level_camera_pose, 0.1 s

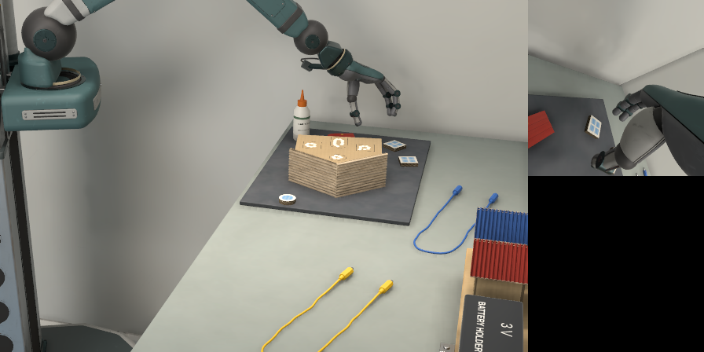R 259 673 1894, 25 94 -23, 92 -16 37, 69, tips 15 5 124, 22 89 126, 4 89 125. Base. Camera 762, 0 40 92, 100 -1 0
R565668723525594477592484537069t500500500i500500500m500500500 B500500500

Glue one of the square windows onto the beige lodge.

R572671724529590467585493553070m500501500
